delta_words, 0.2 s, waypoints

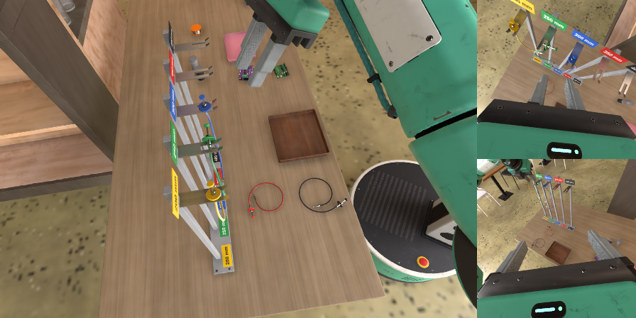R 260 162 779, -59 52 -62, -72 1 69, 110. L -7 296 319, -47 86 -22, -45 -2 89, 31. Camera 829, -7 87 49, 100 8 0

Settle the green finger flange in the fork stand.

R right 0 tipaway 0 L left 6 down 1 near 6 ccw 9 tipright 1
